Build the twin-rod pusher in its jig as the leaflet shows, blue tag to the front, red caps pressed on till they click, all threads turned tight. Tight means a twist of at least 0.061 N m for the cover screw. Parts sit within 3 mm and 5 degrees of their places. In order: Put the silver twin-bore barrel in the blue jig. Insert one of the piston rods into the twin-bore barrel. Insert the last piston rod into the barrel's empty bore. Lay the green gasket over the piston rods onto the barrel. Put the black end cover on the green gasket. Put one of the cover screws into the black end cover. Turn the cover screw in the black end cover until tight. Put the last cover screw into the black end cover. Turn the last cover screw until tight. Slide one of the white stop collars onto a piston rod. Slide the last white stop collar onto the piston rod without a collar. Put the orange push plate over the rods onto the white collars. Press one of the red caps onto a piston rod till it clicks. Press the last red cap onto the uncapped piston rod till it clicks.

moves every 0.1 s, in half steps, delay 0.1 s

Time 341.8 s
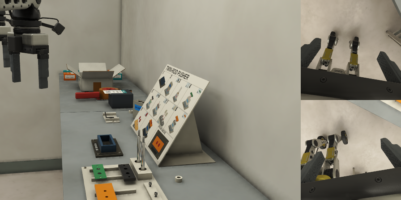C513 R424546471500600500579500438110e413498400 L372544544500600500578500438110e306498571

hold
B503500499
B512500495
B524500491
B535500486
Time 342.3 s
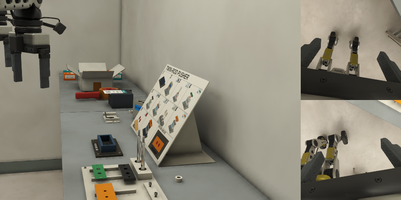C513 R426545472500600500578500437110e414498401 L375543546500600500578500437110e308498572

B545499482
B554499479
B560499477
B564499475
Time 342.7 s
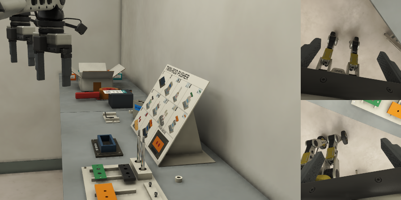C513 R439545481500600500574500433110e422498410 L392543558500600500574500433110e325498586

R500500500 B566498474
L501500498 B566498474
B563498475
B559499477
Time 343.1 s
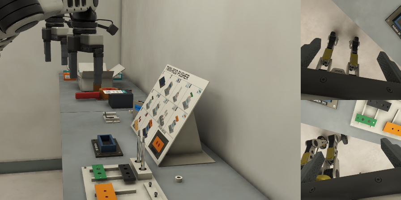C513 R458546493500600500569500428110e436498422 L418544573500600500569500427110e352498606

B552499480
B544499483
B534499486
B523500491
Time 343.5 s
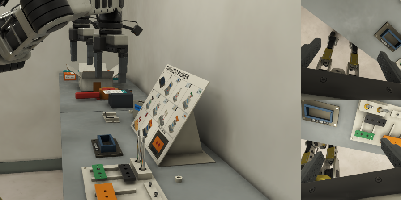C513 R474546500500600500565500424110e448498432 L438544582500600500564500423110e376498620

B510500496
L496498499
hold
R500500500
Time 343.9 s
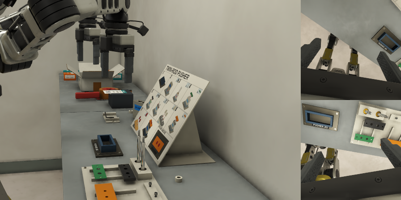C513 R476545501500600500564500423110e451498434 L441544584500600500563500423110e382498624

hold
hold
hold
hold
B501500495
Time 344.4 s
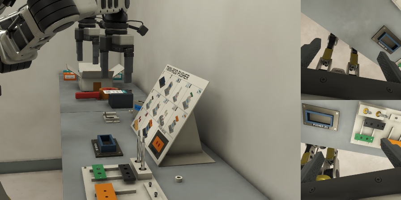C513 R476546501500600500564500423110e451498434 L441544584500600500563500423110e382498624

B504500482
B509500465
R501502498 B513499451
R501502498 L504502498 B515499440
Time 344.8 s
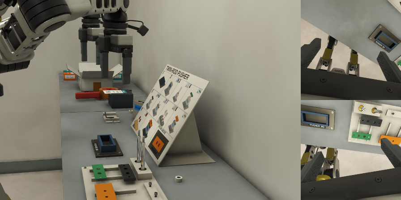C513 R477545495500600500558500419110e448498431 L447543580500600500558500418110e389498624

R500500497 B517499433
B518499429
B517499431
L500500500 B516499437
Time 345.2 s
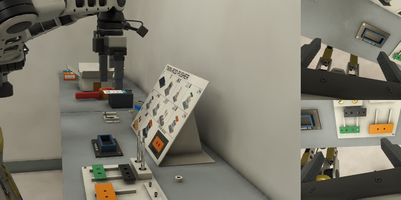C513 R475546476500600500541500409110e434499420 L464544565500600500540500408110e414498620

B513499447
B510500460
B506500476
R500500503
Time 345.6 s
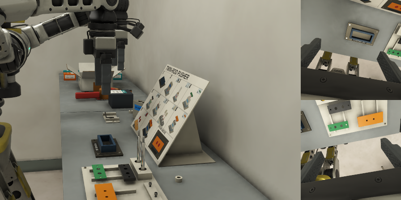C513 R471546463500600500527500404110e422499413 L473544553500600500526500404110e434498614

L499500504
hold
hold
hold
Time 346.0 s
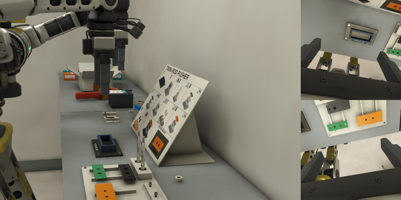C513 R471546463500600500526500404110e421498412 L473544553500600500526500403110e436498614

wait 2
R501500498500502500500
R501502496503506500500
R500502493503510500500
R499502492503512500500e492508494
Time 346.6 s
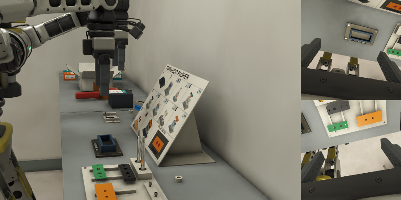C513 R472546462500600501523501403110e420499412 L474544553500600500526500403110e436498614

R500502490504516501500
R501504488504520501500
R501508486507522500500e486516492
R501508486507524500500e487520490
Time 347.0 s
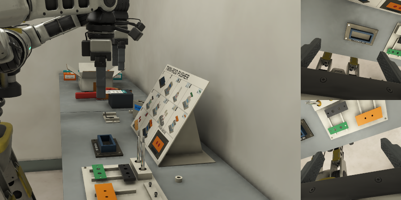C513 R472547460500600504511504401110e419502410 L474544553500600500526500403110e436498614

R501508488509526502500e490524490
R501510488508526503500e493528490
R503514490509528504500e493530490
R503514492509530504500e494530491
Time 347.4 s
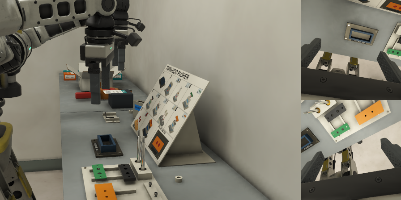C513 R472549457500599510491510401110e416507408 L474544553500600500526500403110e436498614

R504516495511530506500e497536490
R506516499511530506500e503540492
R508518503511530506500e506538495
R508518506510528507500e508534496
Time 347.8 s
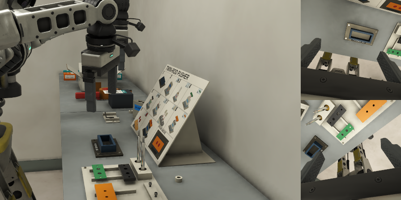C513 R473552457499598519469518407110e416514406 L474544553500600500526500403110e436498614

R509516512508528509500e516530499
R511516516507526510500e520528500
R511516518507526510500e526528502
R513514520504524511500e528524503
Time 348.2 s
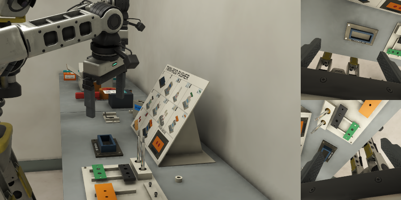C513 R475556459497597525449520416110e419521406 L474544553500600500526500403110e436498614

R514510521503524510500e530520507
R515508524500522510500e531516509
R515506524498522509500e533512510
R516504522497522508500e534510511
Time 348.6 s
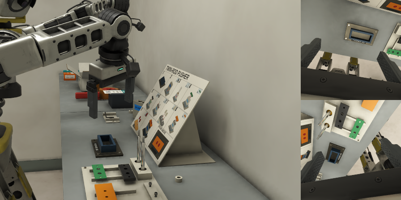C513 R478558464494596527434517427110e425526407 L474544553500600500526500403110e436498614

R514502521494522508500e529498512 Le498500499
R514498518491520506500e528490513
R517494518488524506500e530480513 Le500502500
R518492516486526505500e531478516
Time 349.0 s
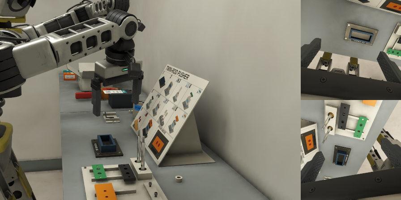C513 R481558468493597524423511437110e431527410 L474544553500600500526500403110e436498614

R517492511488524503500e525474517
R514492505488520503500e520474513
R513490502487520500500e517478511
R513490500488520499500e513478510
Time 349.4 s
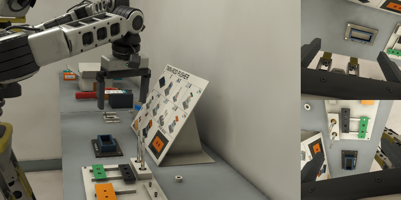C513 R484557470494599516413503450110e437521413 L474544553500600500526500403110e436498614

R511490498488518499500e508480506
R509488494488518499500e508476509
R509488494488516499500e507478508
R508490493490514497500e504482505
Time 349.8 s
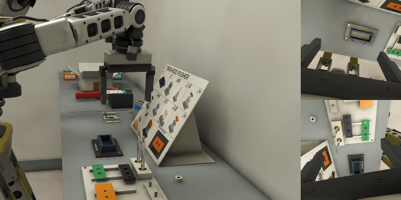C513 R487554469497600507407500463110e439517415 L474544553500600500526500403110e436498614

R508492493492512497500e502484504
R505492494494512498500e499486502
R505492494494510498500e500488503
R504494495496506499500e500490503
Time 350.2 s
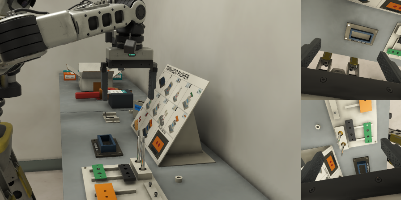C513 R488552468499600502404500472110e440513416 L474544553500600500526500403110e436498614

R502496497498504499500
R500498500498502499500
R500500500
hold
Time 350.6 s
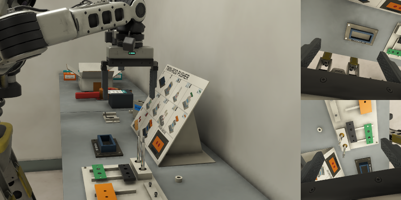C513 R488552468500600500403500474110e440512416 L474544553500600500526500403110e436498614

hold
L505488519500496500500
L512478544500492500500
L521486571500490500500
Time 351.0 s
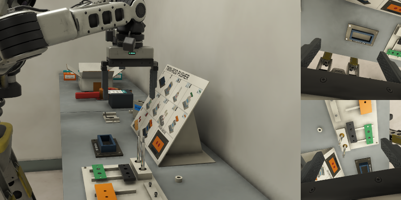C513 R488552467500600500403500474110e440512416 L474542556500600500528500404110e435498614

L527504591500488500500
L530520603500486500500
L530528606500484500500
L530534606500484500500
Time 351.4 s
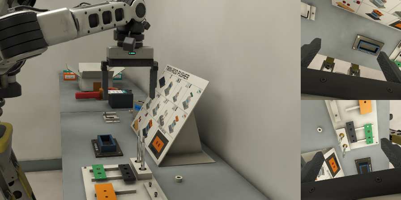C513 R488552468500600500403500474110e440512416 L480544575500600500537500407110e431501625

L531538604500486500500
L530544603502486501500e478522536
L529548600503484500500
L529552597501484498500
